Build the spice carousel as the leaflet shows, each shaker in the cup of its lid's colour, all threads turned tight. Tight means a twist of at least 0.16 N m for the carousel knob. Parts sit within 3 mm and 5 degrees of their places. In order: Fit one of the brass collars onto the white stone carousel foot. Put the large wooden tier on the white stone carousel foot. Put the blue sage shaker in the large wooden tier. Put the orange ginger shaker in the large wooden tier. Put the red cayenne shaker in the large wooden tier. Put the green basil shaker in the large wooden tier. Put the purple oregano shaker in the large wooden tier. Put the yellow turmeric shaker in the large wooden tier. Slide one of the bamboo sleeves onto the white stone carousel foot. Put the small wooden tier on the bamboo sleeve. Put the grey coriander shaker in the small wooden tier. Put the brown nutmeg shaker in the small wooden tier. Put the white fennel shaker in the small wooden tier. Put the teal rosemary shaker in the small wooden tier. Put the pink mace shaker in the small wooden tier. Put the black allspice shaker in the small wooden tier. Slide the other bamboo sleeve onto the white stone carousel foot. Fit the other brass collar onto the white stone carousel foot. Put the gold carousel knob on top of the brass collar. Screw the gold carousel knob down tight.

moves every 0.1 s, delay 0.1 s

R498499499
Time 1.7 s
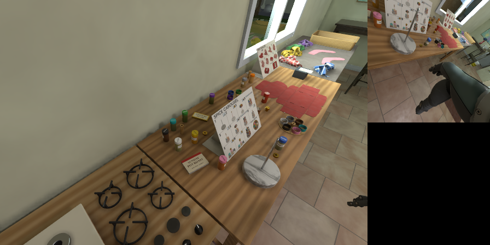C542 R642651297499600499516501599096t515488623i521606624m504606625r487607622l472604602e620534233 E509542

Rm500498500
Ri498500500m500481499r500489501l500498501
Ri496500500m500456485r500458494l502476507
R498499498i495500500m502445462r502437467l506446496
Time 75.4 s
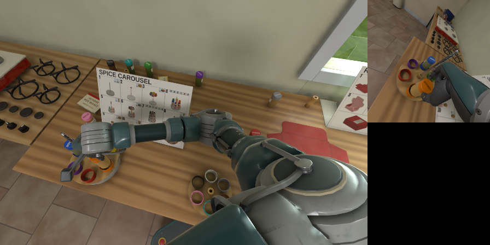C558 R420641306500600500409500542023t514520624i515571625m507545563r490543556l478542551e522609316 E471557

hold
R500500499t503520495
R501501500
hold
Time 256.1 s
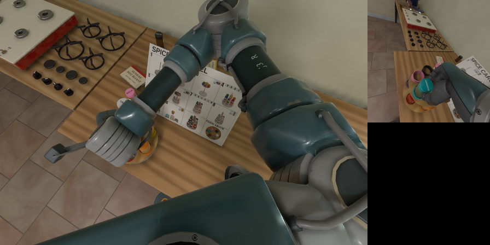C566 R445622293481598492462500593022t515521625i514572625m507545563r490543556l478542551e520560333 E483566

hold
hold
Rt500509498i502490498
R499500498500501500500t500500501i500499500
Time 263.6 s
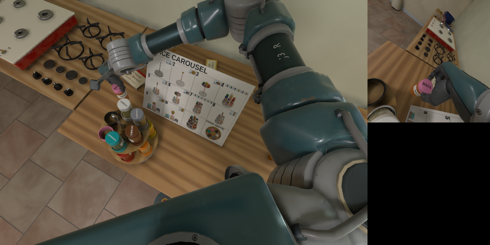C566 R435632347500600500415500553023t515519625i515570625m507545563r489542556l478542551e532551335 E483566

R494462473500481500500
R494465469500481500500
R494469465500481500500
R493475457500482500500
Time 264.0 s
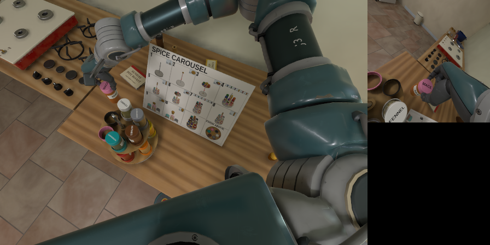C566 R433616336500600501404500528023t515519625i515570625m507545563r489542556l478542551e534539335 E483566

R493483450500484500500
R496490446500485499500e489490497
R499495447500485499500e491493498
R502501455499487500500e493499499
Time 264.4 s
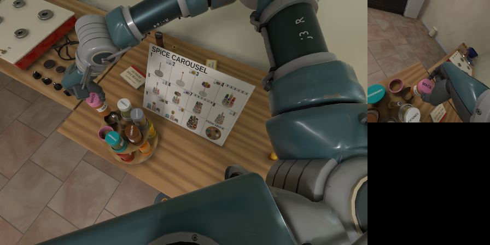C566 R431608316500600501400500503023t514519625i515570625m507545563r489542556l478542551e531533333 E483566

R504506467499490500500
R504510481499494500500
R502510491
R500506497
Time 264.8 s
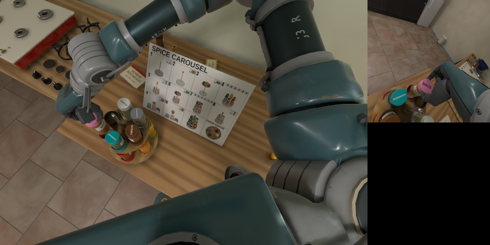C566 R432610302500600500401500488023t514519625i515570625m507545563r489542556l478542551e529533334 E483566

hold
hold
R499503499
R498507499
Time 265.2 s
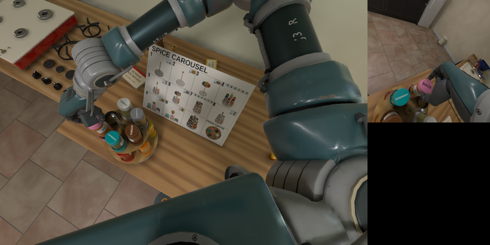C566 R432611302500600500401500488023t514519625i515570625m507545563r489542556l478542551e529534334 E483566

R498509499t503520495r500501500
R498509499
R499509499
R499509499
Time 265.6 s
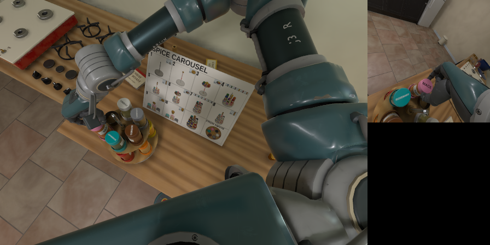C566 R432615302500600500401500488023t516520624i515570625m507545563r490543556l478542551e528537334 E483566

R499511499
R499513498
R499512498
R499508499
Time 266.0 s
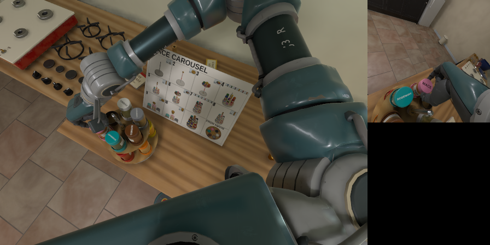C566 R432620302500600500401500488023t516520624i515570625m507545563r490543556l478542551e527540334 E483566

R499504499
hold
Rt501519496
hold
Rt500515497i502486496
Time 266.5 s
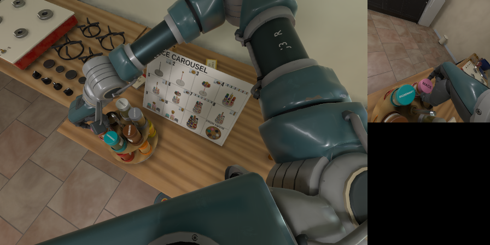C566 R432622302500600500401500488023t516520624i515570625m507545563r490543556l478542551e527542334 E483566

Rt500505499i500495499
Rt500499500i500501500
Ri500501500
Rt500498500i500502500
Rt500498500i500502500
R499499499t500495500i500506500m500499502r500499501l500499501
R499493499t500494500i500508500m500499505r500499502l501497503
R499487498t500496500m500498507r500498506l501498505
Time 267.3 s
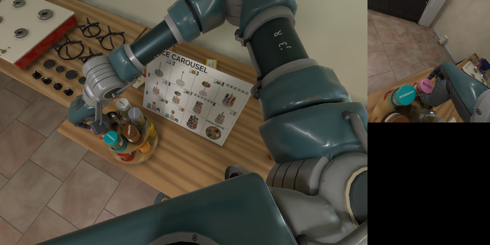C566 R432622302500600500401500488030t515516624i514575625m507545563r490543556l478542551e527542334 E483566

R500487498t500499500m500499507r500499504l501499503
R499489499500501500500t500499500i501502500m499500506r501497504l500501504
R498484504500502500500r500499505l501499504
R497477510500504500500
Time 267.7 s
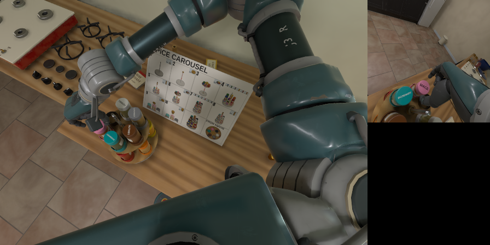C566 R431617302499600500401499488036t515512624i515582625m507543572r490540561l478540555e527539334 E483566

R498477519500507499500m500500501
R502483528499510499500l500500501
R514492535498512500500e522494500
R526499537497513501500
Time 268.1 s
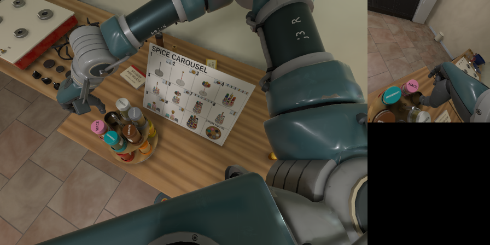C566 R431608310500600499400500498037t515511624i515582625m506543574r490540565l479539559e531533334 E483566

R536504536497515500500
R540506535498517500500
R541507534498518500500
R540508533499519500500
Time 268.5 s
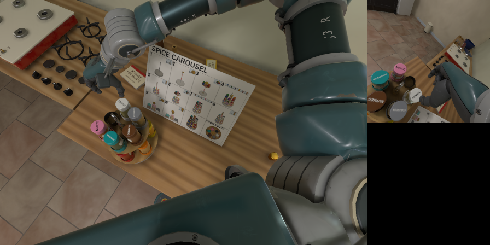C566 R445609326499600495402500520037t515511624i515582625m506543574r490540566l479539559e547534333 E483566

R540507532499519500500e538505492
R539507532499518500500e535504491
R534506527499515500500e530505491
R527505521499512500500e523505492
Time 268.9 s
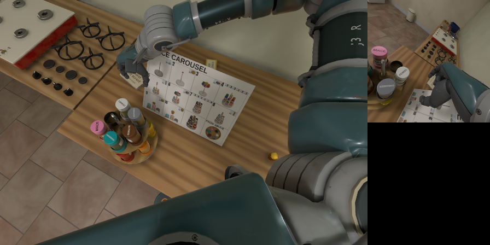C566 R462613341496600493411500546037t515511624i515582625m506543574r490540566l479539559e563537330 E483566

R517503513500508500500
R509502507500505500500
R503502502
hold
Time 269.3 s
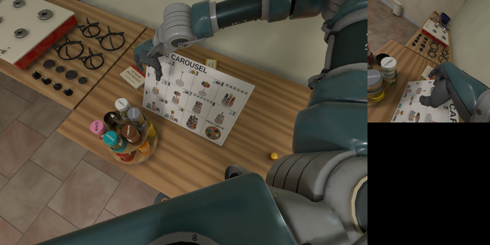C566 R470614348495600493418500557037t515511624i515582625m506543574r490540566l479539559e570538328 E483566

hold
hold
B502502500
B508508500
B517516500
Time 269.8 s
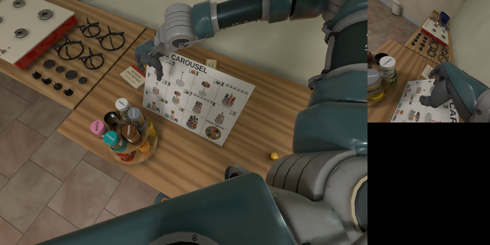C566 R470614348495600493418500557037t515511624i515582625m506543574r490540566l479539559e570538328 E483566

B526525500
B533532501
B540538501
B544543500
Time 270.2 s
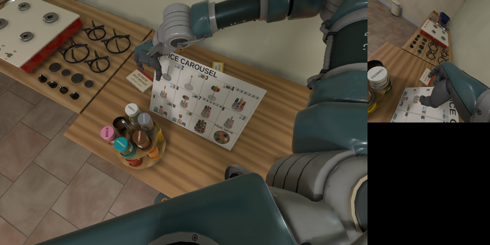C566 R469614348495600493418500557037t515511624i515582625m506543574r490540566l479539559e569538329 E483566

B547545500
B548546500
B547545501
B545544500
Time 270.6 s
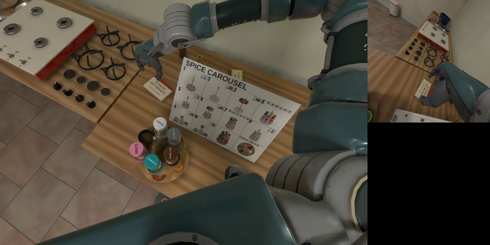C566 R470615348495600493418500557037t515511624i515582625m506543574r490540566l479539559e570538328 E483566

R500499498 B541540500
B536534500
B529527500
B521520500
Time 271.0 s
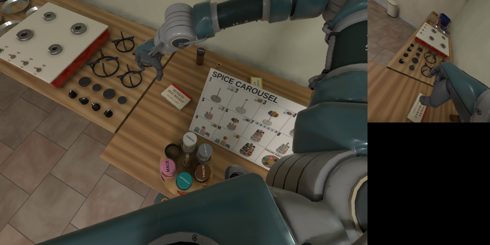C566 R471615348495600493418500557037t515511624i515582625m506543574r490540566l479539559e572538327 E483566

B513512500
hold
hold
hold
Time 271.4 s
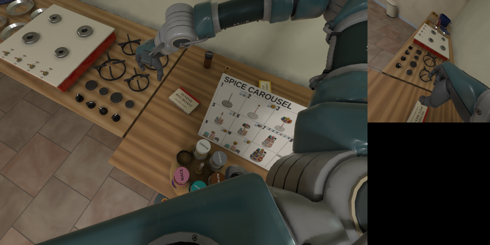C566 R471614347495600493418500557037t515511624i515582625m506543574r490540566l479539559e572538327 E483566

hold
hold
hold
hold
